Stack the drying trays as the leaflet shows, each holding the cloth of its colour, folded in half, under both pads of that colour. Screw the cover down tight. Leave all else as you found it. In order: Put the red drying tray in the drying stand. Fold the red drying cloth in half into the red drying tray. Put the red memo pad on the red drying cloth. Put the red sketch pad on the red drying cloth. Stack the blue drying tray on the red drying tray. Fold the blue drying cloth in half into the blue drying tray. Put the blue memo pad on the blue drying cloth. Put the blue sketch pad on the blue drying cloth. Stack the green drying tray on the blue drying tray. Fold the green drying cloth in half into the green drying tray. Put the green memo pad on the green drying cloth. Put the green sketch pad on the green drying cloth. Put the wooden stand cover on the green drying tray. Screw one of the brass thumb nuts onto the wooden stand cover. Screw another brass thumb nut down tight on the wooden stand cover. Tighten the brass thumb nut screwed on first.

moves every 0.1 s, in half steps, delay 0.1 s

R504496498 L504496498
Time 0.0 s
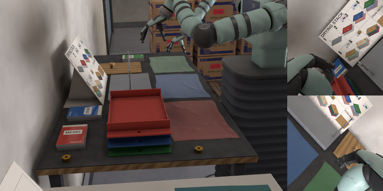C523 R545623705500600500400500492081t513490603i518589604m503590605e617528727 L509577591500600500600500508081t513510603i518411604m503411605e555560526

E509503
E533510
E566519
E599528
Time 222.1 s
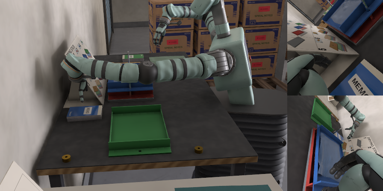C523 R518605692483599499450490414027t512520604i518559605m504560605e599576746 L431630561500600500508500400081t513524595i518398596m503397598e502596534

L504506500
L503508501
L504508502
L504508502
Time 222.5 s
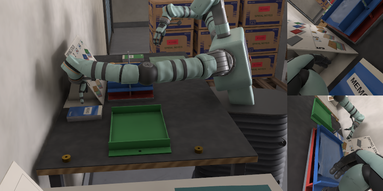C523 R518605692483599499450490414027t512520604i518559605m504560605e599576746 L431633561500600500508500400081t513524595i518398596m503397598e502597534

L503508501
L504508502
L506508501
L504508500
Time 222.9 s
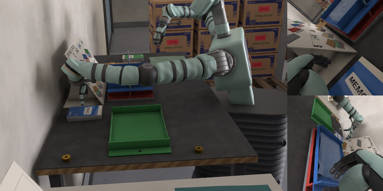C523 R518605692483599499450490414027t512520604i518559605m504560605e599576746 L431635561500600500508500400081t513524595i518398596m503397598e502598534

L503508501501500502500
L504508502
L504506502
L504506502
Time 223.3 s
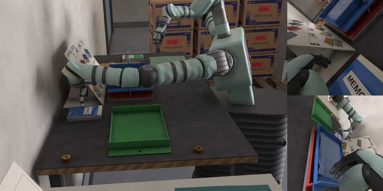C523 R518605692483599499450490414027t512520604i518559605m504560605e599576746 L431638561500600500508500400081t513524595i518398596m503397598e502600534

L506508501
L504508500
L503508501
L503508501
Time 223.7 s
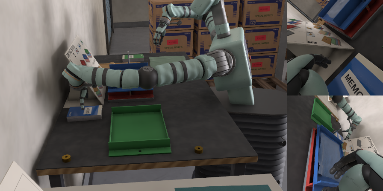C523 R518605692483599499450490414027t512520604i518559605m504560605e599576746 L431640562500600500508500400081t513524595i518398596m503397598e502601534

L504508500
L506508501
L504508500
L504508500
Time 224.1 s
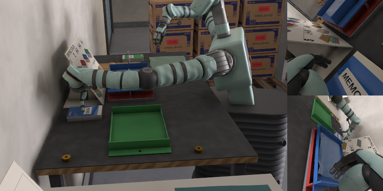C523 R518605692483599499450490414027t512520604i518559605m504560605e599576746 L431643562500600500508500400081t513524595i518398596m503397598e502602534

L504508500
L504508500
L504508500
L504506502
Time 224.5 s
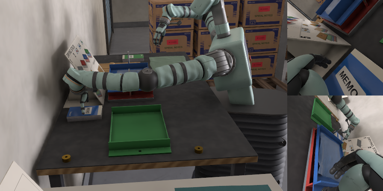C523 R518605692483599499450490414027t512520604i518559605m504560605e599576746 L431645562500600500508500400081t513524595i518398596m503397598e502604535

L504506502
L504508500
L504508500
L504508500
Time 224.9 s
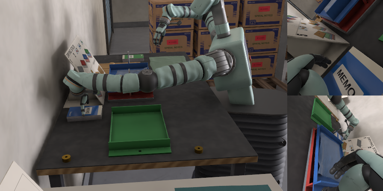C523 R518605692483599499450490414027t512520604i518559605m504560605e599576746 L430648562500600500508500400081t513524595i518398596m503397598e502605535

L504508500
L504506500
L504504500
hold
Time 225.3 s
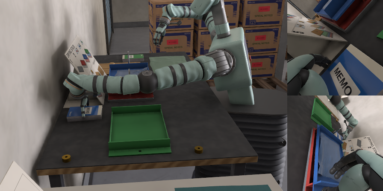C523 R518605692483599499450490414027t512520604i518559605m504560605e599576746 L430650562500600500508500400081t513524595i518398596m503397598e502606535

L506498501
hold
L504496500
hold
Li500501501m500502501
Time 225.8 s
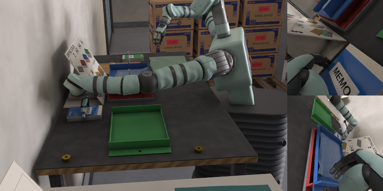C523 R518605692483599499450490414027t512520604i518559605m504560605e599576746 L430650562500600500508500400081t513524595i518398596m503397598e502606535

Lt500496503i500504503m500505503
Lt500495503i500504502m500503501
Lt500498501m500503501
Lt500498501i500503501
Lt500493503i500507503m500504501
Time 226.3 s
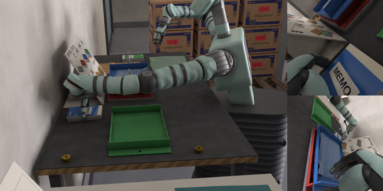C523 R518605692483599499450490414027t512520604i518559605m504560605e599576746 L430650562500600500508500400081t513520598i518403599m504401600e502606535

Lt500501500i500500501m500501501
Lt500498501i500499500
Lt500495502i500502500m500501500
Lt500483505i500511503m500506501
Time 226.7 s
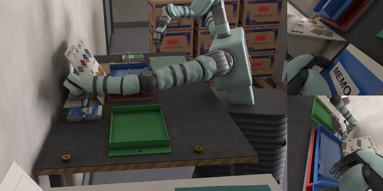C523 R518605692483599499450490414027t512520604i518559605m504560605e599576746 L430650562500600500508500400081t513516600i518405600m504403600e502606535

Lt501479505i500514504m500508502
Lt501480504
Lt501481504i499513504m500506502
Li499514504
hold
Lt500481504
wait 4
L504496500
L504494500
L504490500
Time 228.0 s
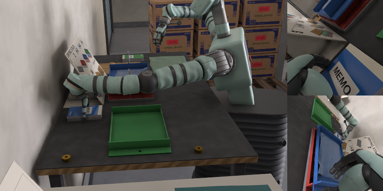C523 R518606692483599499450490414027t512520604i518559605m504560605e599576746 L430650562500600500508500400081t513513601i518406600m504405601e502606535

L504486500
L504484500
L506482501
L506480501
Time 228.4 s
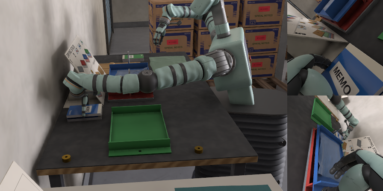C523 R518605692483599499450490414027t512520604i518559605m504560605e599576746 L430647562500600500508500400081t513513601i518405600m504405601e502605535

L506482501
L506484501t499483503i500515504
L504484500
L504488500
